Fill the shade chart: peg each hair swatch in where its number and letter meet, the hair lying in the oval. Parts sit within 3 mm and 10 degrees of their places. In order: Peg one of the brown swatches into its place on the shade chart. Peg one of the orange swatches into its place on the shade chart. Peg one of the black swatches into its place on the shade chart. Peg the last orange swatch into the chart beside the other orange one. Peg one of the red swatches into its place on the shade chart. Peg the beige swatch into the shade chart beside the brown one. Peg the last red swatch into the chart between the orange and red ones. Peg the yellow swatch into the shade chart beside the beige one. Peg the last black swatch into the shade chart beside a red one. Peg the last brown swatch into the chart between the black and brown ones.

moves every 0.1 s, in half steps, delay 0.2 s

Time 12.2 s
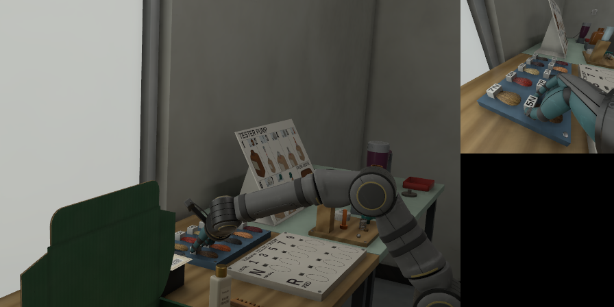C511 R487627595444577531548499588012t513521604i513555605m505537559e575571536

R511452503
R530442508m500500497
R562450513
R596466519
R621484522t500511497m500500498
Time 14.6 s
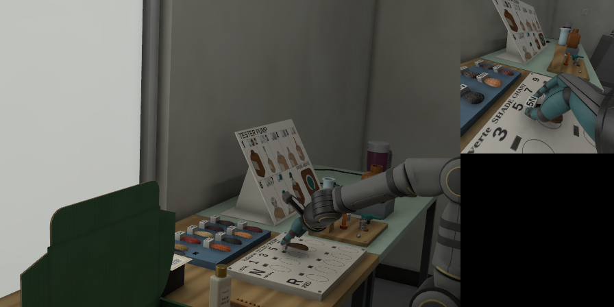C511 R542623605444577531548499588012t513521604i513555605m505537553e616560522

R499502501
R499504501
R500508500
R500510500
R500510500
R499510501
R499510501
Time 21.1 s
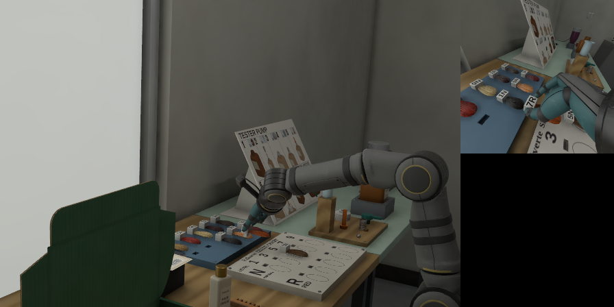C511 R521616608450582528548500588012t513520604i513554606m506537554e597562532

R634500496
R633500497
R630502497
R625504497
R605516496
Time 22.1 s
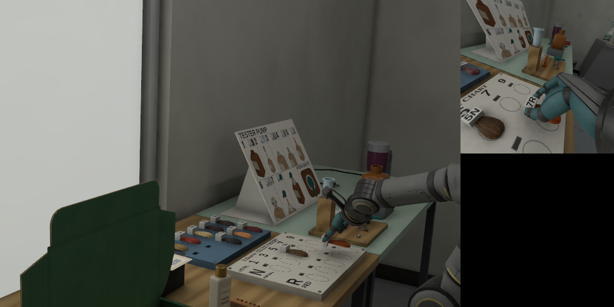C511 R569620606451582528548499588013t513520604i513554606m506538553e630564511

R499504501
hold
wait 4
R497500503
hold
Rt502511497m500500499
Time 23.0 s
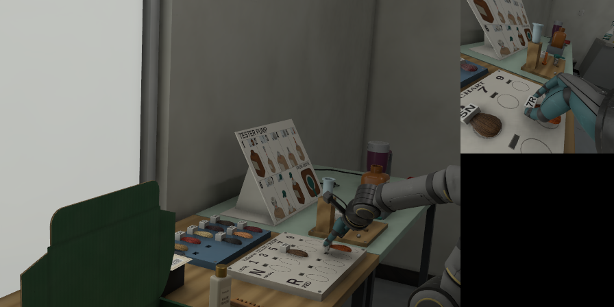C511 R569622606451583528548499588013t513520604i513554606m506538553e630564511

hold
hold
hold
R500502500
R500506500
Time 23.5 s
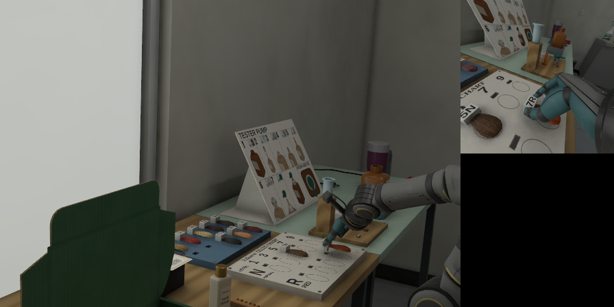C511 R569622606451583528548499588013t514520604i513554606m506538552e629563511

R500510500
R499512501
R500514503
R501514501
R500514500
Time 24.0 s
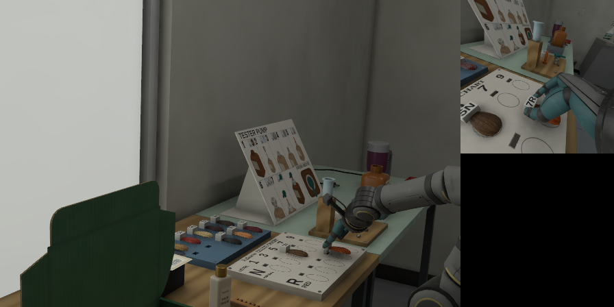C511 R569624606451582528548499588013t514520604i513554606m506537552e629563511

R499514501
R499510501
hold
hold
hold
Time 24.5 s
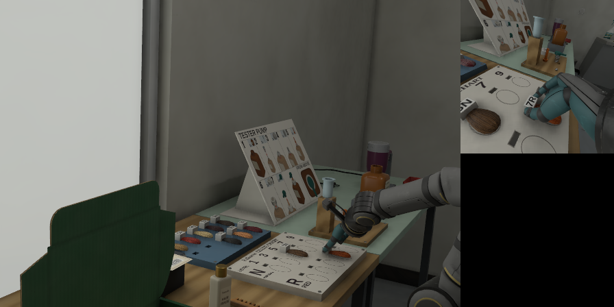C511 R569627606451583528548499588013t514520604i513554606m506537552e627563512

Rt500505499i500494498
R499498501t500499500i500499500
Ri500501500
R499496501t500499500i500502500
R499486501t500498500i500502500
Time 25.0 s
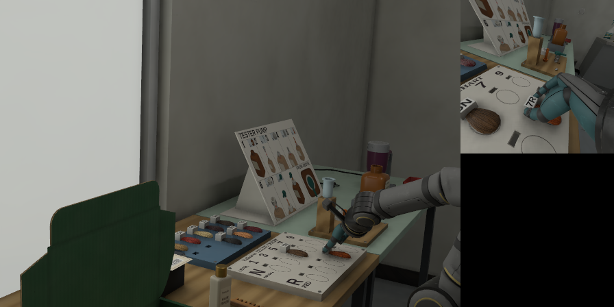C511 R569627606451583528548499588015t514519604i513555606m506537552e627563512

R491474503t500497500i500503500
R470466506t500492500i501510500m500499504
R440468513499500501500i500510499m500499505
R409478521500500503500t499495500m500500505
R383490526t499499500m500500505
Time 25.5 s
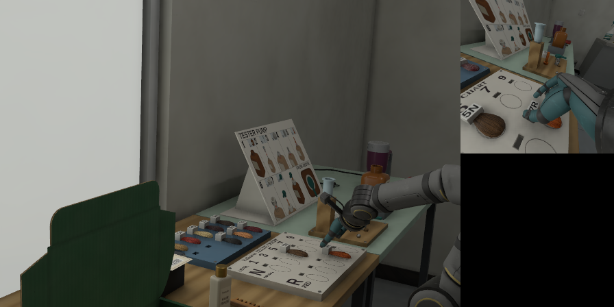C511 R567622607451583528548499588023t514514604i513562606m506537554e628563512

R369498528501500504500i500501500m500500505
R364502528503500506500
R362504527504500507500
R364504528
R364504528504500507500
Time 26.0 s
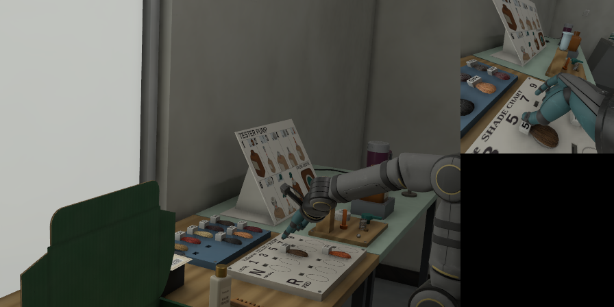C511 R541620612449581528549500587028t513511604i513567605m506536561e612560524

R366504528
R381504526504500507500
R399502522
R428502517506498506500
R450500512
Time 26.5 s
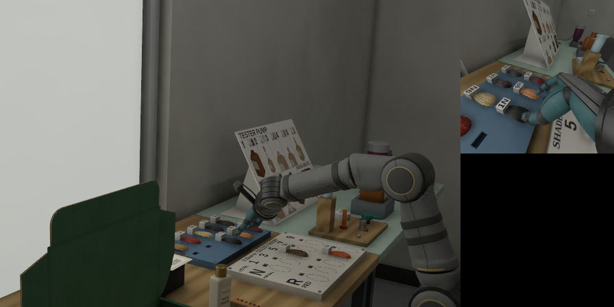C511 R513621618446579530549500587028t513512604i513567605m506537562e592564537

hold
R489498503500500503500
hold
hold
R501500501
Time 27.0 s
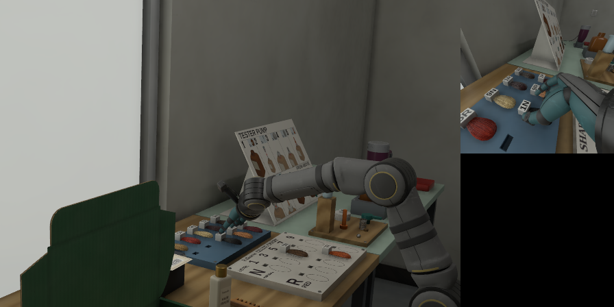C511 R505621619444577531548500588028t513512604i513567605m506537562e584567540

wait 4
R501500501
hold
hold
R496510504t500505500i500495500
R489520508
R483526511t500505500i500495500
R481526510t500504500i500496500
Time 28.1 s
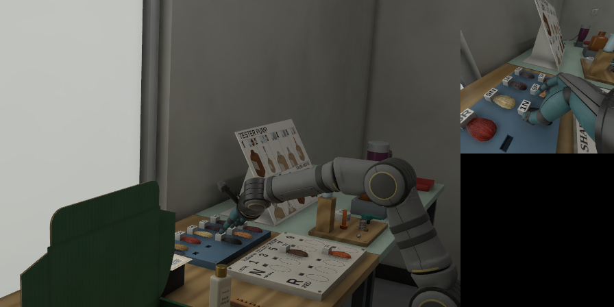C511 R505622620444577531548500588025t513513604i513565605m506537562e584567541

R486520508t500504500i500496500
R491514505t500504500i500496500
Rt500504500i500496500
R499502501t500504500i500496500
Rt500499500i500496500
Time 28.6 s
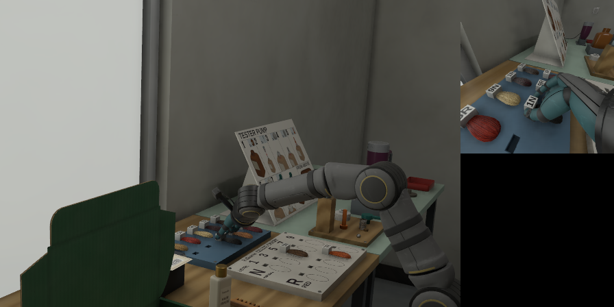C511 R502627622444577531548500588016t513519604i513558605m506537562e581570543

Rt499500500i500499500
Rt500505499i500497499
Rt501510498i501493498m500500498
R500490500t501512497i501490497m500500497
R500476500
R504456493m500500497
R512444483
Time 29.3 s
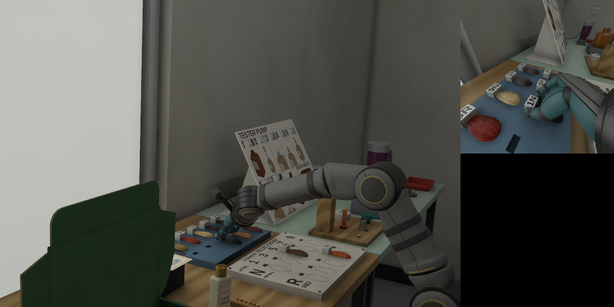C511 R502627622444577531548500588012t513522604i513556605m506537560e580570543

R531450460m500500497
R547464436
R561480414
R569492401m500500498
R571498395
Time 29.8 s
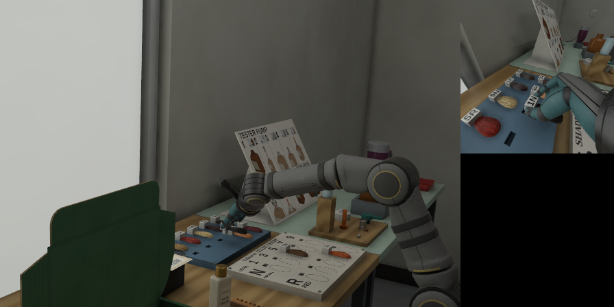C511 R506617616444577531548500588012t513522604i513556605m506537556e587566538

R573500394
R571502395t500510498m500501498
R569506401
R557518418
R544530439
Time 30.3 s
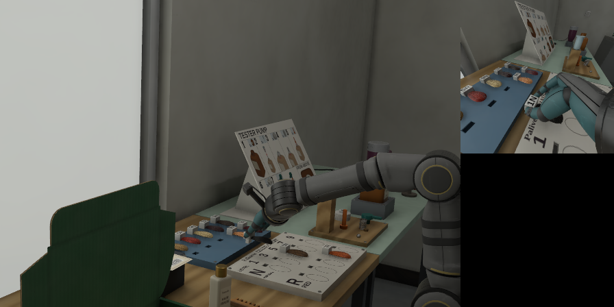C511 R521616594443576531548500588012t513522604i513556605m506537554e605560526

R526536464
R512532483
R503520494
hold
hold
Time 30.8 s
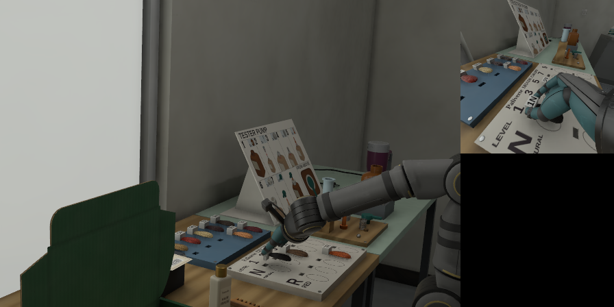C511 R529621581443576531548500588012t512522604i513556605m506538553e615560521

hold
R500500503
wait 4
R499502501
R496506501
R496510501
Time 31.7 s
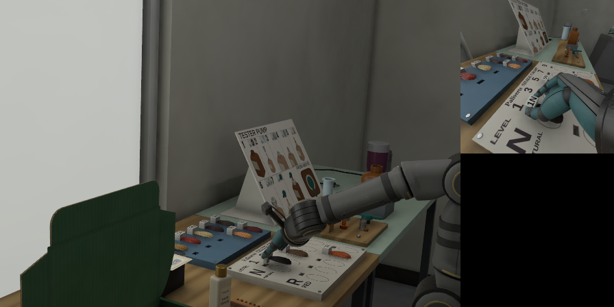C511 R529623581444577531548500588012t512522604i513556605m506538553e614560521

R499512501
R500514500
R500514500
R500516503
R500514503
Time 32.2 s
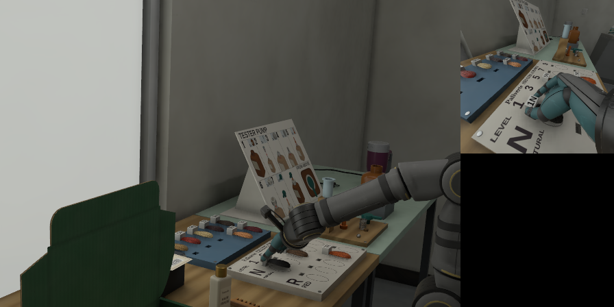C511 R529625581444577531548500588012t512522604i513556605m506538553e613560522

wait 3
Rt500508498i501493498
Rt500503500i500498500
R500498503t500499500i500501500
R500496503t500499500i500501500
R500486503t500498500i500502500
R497474508t500498500i500503500
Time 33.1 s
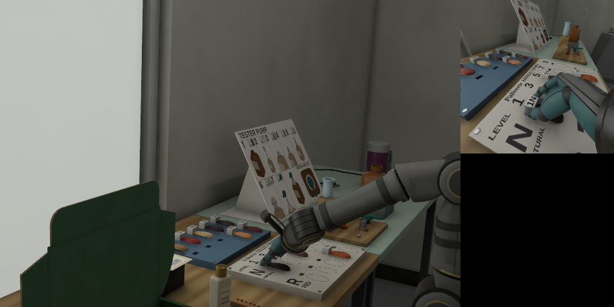C511 R529627581444577531548500588014t513520605i512556605m506538553e612560522

R489466529t500495500i500506500m500500501
R482466556t500492500i500508500m500499505
R470476590t500494500i500507500m500498506
R464488615m499499506
R459498631m499500505
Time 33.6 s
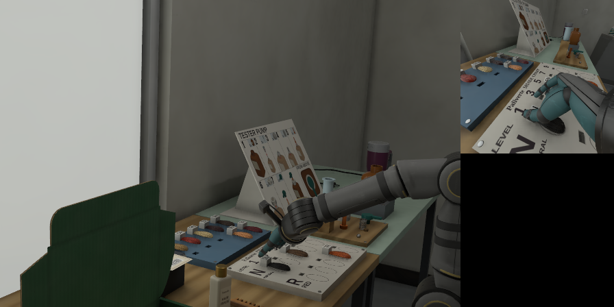C511 R528622585444577531548500588022t512515605i512562605m506537554e612560523

R458502635
R458504635
R458504632m500500501
R464504621
R468502603
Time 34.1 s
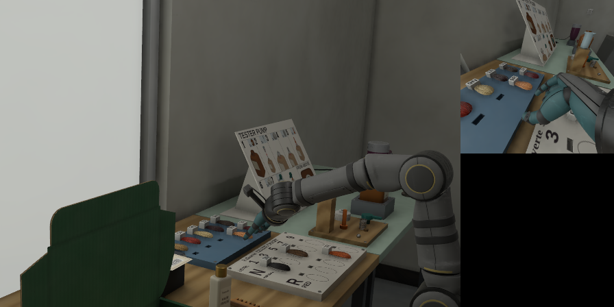C511 R519621611444577531548500588027t512512605i512567605m505536561e597562532

R476502576
R485500551
R491500528
hold
hold
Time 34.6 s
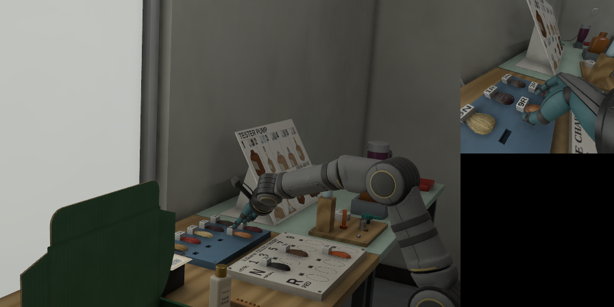C511 R513621631444577531548500588027t512512605i512567605m505536562e586568543

hold
hold
R494510503t500505500i500495500
R487518507
R481526510t500505500i500495500
R480524511t500505500i500495500
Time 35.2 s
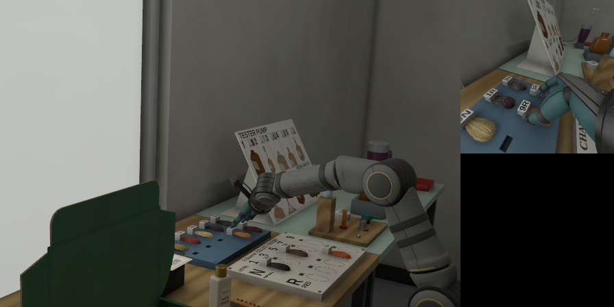C511 R512622633444577531548500588026t512512605i512566605m505536562e585568544

R486522508t500505500
R490514507t500504500i500496500
Rt500505500i500496500
Rt500505500i500496500
Rt500500499i500496500
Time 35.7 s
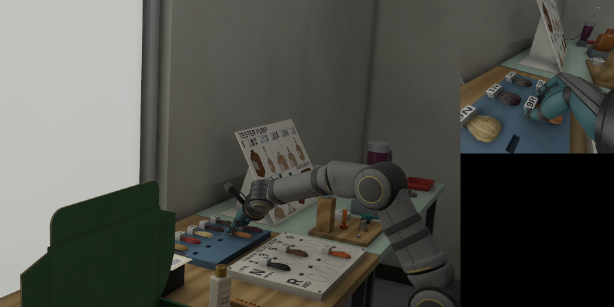C511 R509627635444577531548500588015t512520605i513559605m505536562e581571547

Rt500502499i500499500
Rt501507499i501495499m500500499
R500498500t501512498i501491498m500500497
R500486500t501512497i501490497
R503472500t501512497i501489497m500500497
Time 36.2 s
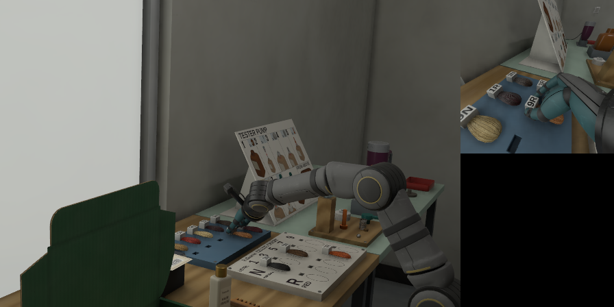C511 R509627635444577531548500588013t513521604i513557605m505536562e581571547

R511452497m500500497
R530442494
R563450484m500500497
R595468478
R619486471
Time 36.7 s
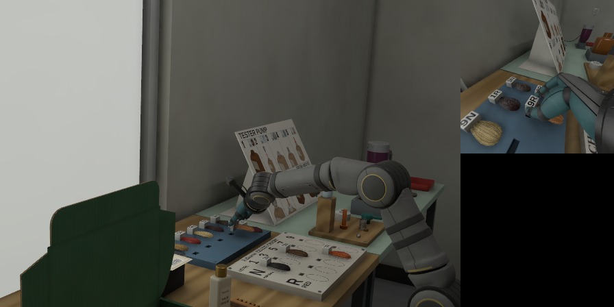C511 R510620634444577531548500588011t513522604i512556605m505536557e584569545

R632494467i502489497m500500498
R636498466
R636500466
R638502467m500501499
R636502466
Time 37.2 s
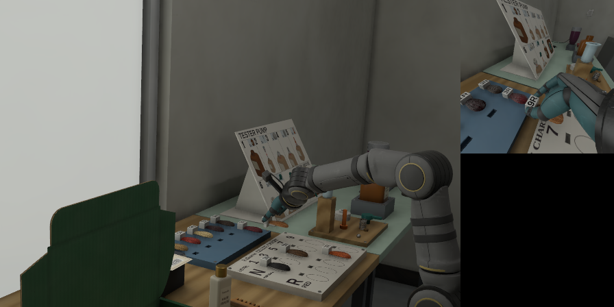C511 R534616628443576531548500588011t513522604i513556605m505536554e601561534

R636502466
R629504467
R612514473
R585528479
R553534488
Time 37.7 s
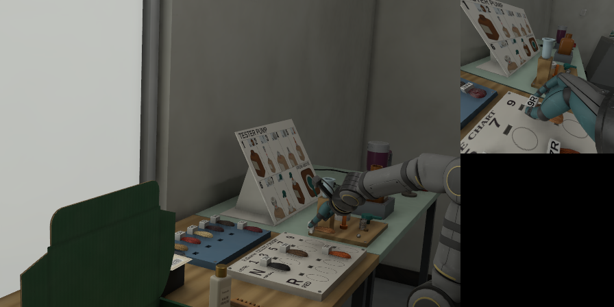C511 R564616621443576531548500588012t513522604i513556605m505537553e619560519

R526534495
R510522499
hold
hold
hold
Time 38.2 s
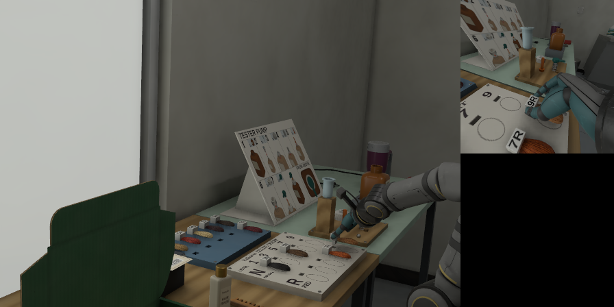C511 R576622618444576531548500588012t513522604i513556605m505537553e623562513

hold
hold
hold
R497500503
hold
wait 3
